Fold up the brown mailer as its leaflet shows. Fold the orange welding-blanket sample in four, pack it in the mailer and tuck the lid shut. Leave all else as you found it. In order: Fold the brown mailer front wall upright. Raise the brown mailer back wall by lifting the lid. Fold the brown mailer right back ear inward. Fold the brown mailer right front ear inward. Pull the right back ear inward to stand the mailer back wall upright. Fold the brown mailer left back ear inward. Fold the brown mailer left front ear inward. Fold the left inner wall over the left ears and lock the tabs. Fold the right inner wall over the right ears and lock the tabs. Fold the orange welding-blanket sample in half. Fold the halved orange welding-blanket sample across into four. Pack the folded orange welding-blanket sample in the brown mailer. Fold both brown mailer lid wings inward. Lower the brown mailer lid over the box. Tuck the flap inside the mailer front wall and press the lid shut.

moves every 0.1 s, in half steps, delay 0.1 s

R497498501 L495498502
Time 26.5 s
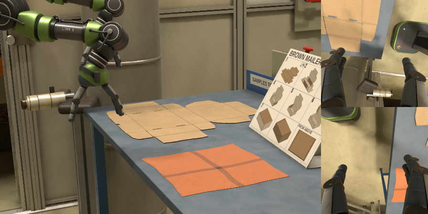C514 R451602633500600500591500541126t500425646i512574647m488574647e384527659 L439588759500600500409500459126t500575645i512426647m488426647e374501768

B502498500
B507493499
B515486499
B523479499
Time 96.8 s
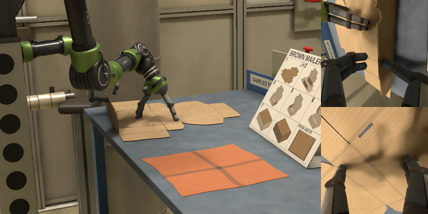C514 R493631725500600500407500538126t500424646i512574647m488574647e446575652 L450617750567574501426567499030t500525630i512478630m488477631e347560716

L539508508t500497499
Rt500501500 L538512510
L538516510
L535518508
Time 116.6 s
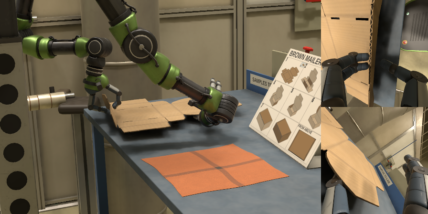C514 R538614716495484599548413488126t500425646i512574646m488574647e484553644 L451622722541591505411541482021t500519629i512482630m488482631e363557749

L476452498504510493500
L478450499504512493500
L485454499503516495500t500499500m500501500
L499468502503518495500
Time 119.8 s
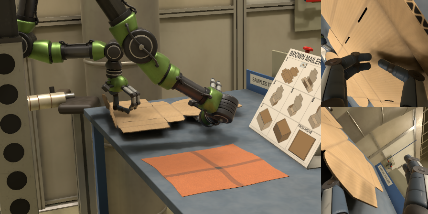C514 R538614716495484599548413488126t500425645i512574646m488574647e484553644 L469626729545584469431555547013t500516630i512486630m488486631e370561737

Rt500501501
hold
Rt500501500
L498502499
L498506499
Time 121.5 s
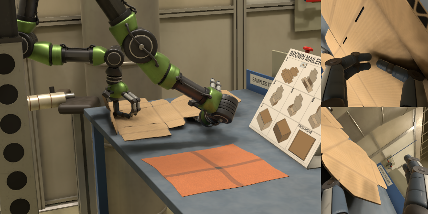C514 R537615715495484599548413488126t500424645i512574646m488574647e484553644 L469632729545584470430554547009t500512627i512486630m488486631e371561737

Rt500502501 Lt500506504
Lt500507505
Rt500503501 Lt500508505
Lt500509505
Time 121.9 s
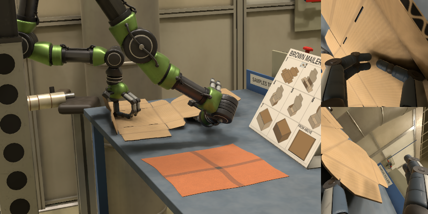C514 R537615715495484599548413488126t500424645i512574646m488574647e484553644 L469633729545584470430554547009t500512627i512486630m488486631e371561737

Lt500509506
Lt500510506
L498508499t500510506
L498510499t500511506
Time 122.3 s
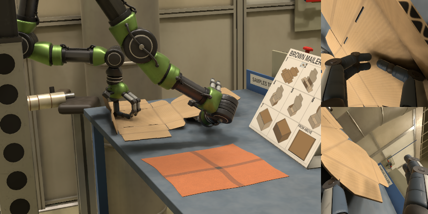C514 R537614715495484599548413488126t500424645i512574646m488574647e484553644 L469632729545584470430554547010t500513628i512486630m488486631e371561737

L498512499
L498514499t500512507
Rt500503501
Lt500513507
Lt500514508
hold
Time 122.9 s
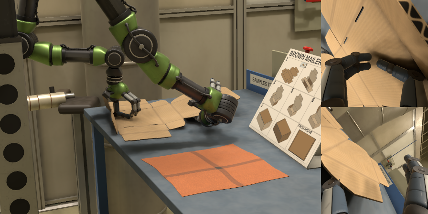C514 R537614715495484599548413488126t500425645i512574646m488574647e484553645 L469632729545584470430554547010t500513628i512486630m488486631e372561737

Rt500502501 Lt500515508
Lt500516508
R500494500502500501500
R501490498504498502500 L498514499498502499500t500517509
R499482497506498501500
R497478496508498502500 Lt500518509
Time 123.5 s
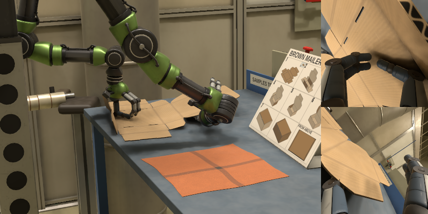C514 R537614715495483598548413488126t500425645i512574646m488574647e484553644 L469632729545584470430554547010t500513628i512486630m488486631e372561737

R493474496511498501500
R491470495514496503500 Lt500519509
R489468496514494503500t500503502
R488464498511492504500 Lt500520509
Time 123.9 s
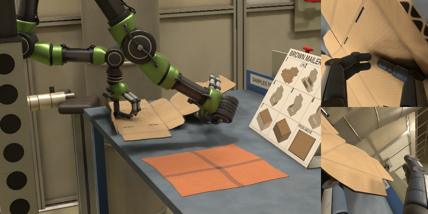C514 R536609714493476597549415482126t500424645i512574646m488574647e483553644 L469632729545584470431554548011t500514628i512486630m488486631e372561737

R484464500510492503500
R479462500508492502500 Lt500520509
R475460500506492501500
R470460500504492502500t500504502 Lt500520509
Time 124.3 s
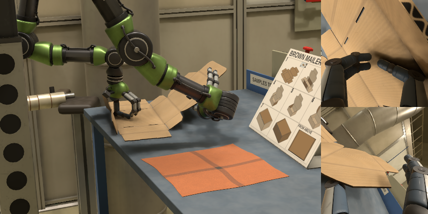C514 R534603714489471595551416480126t500424646i512574646m488574647e481555643 L469632729545584470431554548011t500514629i512486630m488486631e372561737

R470462500504492502500 Lt500521509
R470466500502492501500t500505501
R471472498502494501500
R473476499500496500500
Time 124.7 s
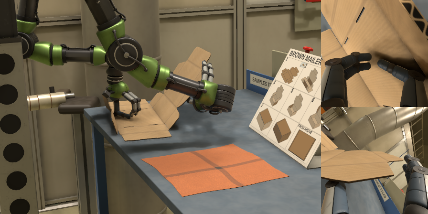C514 R529597713484470594552417482126t500425646i512574646m488574647e473558642 L469632729545584470431554548012t500515629i512486630m488486631e372561737

R478482499
R487490499499498502500t500502501 Lt500521509
hold
hold
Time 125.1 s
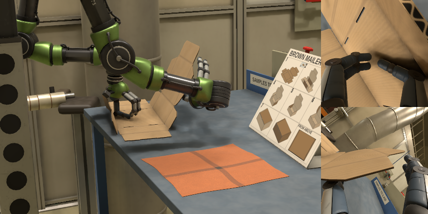C514 R525594713483470594552416483126t500427646i512574646m488574647e468560641 L469632729545584470431554548012t500515629i512486630m488486631e372561737

Rt500501500
R491498500500498500500
R482496499500496500500t500500501
R472498496t500499500
R468504496497496501500
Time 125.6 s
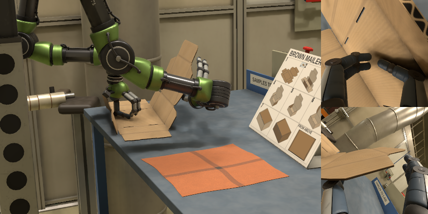C514 R524594713482470594552416484126t500427646i512574646m488574647e467560641 L469632729545584470431554548012t500515629i512486630m488486631e372561737

R467510498497496501500 Lt500522509
R467516498497494501500t500496498
R469518499497496501500t500495498
R470522497496496500500 L496516500
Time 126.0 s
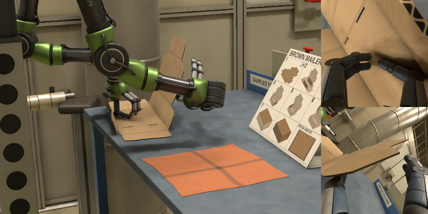C514 R519595712480471594552416486126t500428647i512574646m488574647e463562640 L469632729545584470431554548012t500515629i512486630m488486631e372561737

R471526498496496500500t500495498
R473526499496494498500t500495498
R475526500496496500500
R475526500496498500500
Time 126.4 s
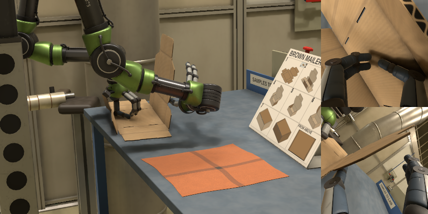C514 R515599711477473594552415488126t500427646i512574646m488574647e460562640 L470632729545584470431554548013t500516630i512486630m488486631e372561737

R477524501494498499500t500495498 L496516500
R478522499
R481516501494498499500t500495497 Lt500521508
R484512500t500495497
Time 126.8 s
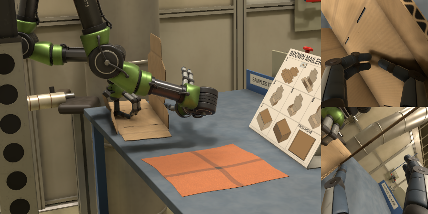C514 R511603711476476594551414491126t500425646i512574646m488574647e459563640 L470631729545584470431554548013t500516630i512486630m488486631e372561737

L495518502
R493504501497500501500
Lt500520507
Rt500494497
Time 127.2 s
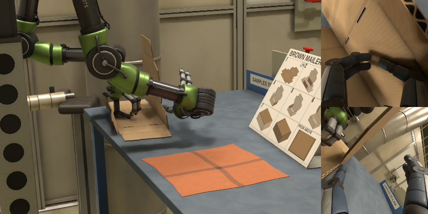C514 R510604711476477594550414492126t500426646i512574646m488574647e457563639 L470631729545584470431554548013t500516630i512486630m488486631e372561737

hold
Lt500519507
R491502500497500501500
R487500499495500502500t500494498 L495516502
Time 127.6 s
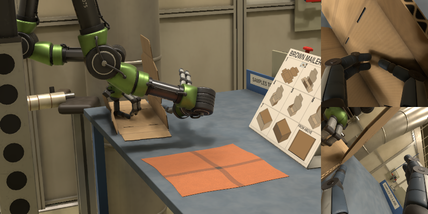C514 R510604711476477594550414492126t500425645i512574646m488574647e457563639 L470631729545584470431554548013t500516630i512486630m488486631e372561737

R479500500493500501500
R479502500493500501500
R478504499494502499500
R479504497494502499500t500496498 L495514502
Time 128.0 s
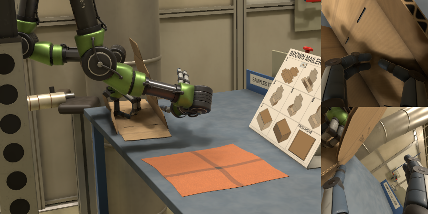C514 R507604711477480595550414494126t500424645i512574646m488574647e453564638 L470631729545584469431554547013t500516630i512486630m488486631e372561737

R480504498494502499500
R482504499 Lt500518507
R482504499495500502500t500497498 L495514502
R484504500
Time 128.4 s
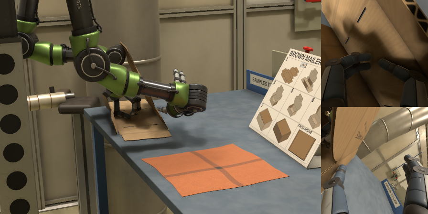C514 R505604711478483596548413495126t500424645i512574646m488574647e449564637 L470631728545584469431554547014t500517630i512486630m488486631e372561737

R487504499496500503500 Lt500517507
Rt500495498
hold
Lt500516506
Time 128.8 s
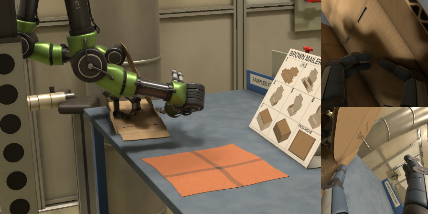C514 R504604711479485596548412497126t500426645i512574646m488574647e447564637 L469631729545584469431554547014t500517630i512486630m488486631e372561737

hold
R493504501t500494498 Lt500515506
R490504501498500504500
R486506501496500503500
R484506500t500493497 Lt500514506
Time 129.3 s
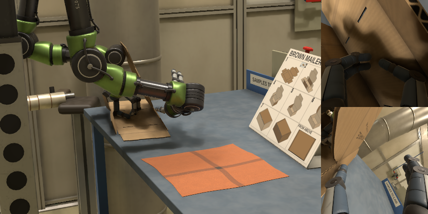C514 R503604711479485596548412497126t500426646i512574646m488574647e447564637 L469631729545584469431554547014t500517630i512486630m488486631e372561737

R481508501496502503500
R481508501496502503500t500492496
R479510500 Lt500513506
R481510501496502503500t500491495
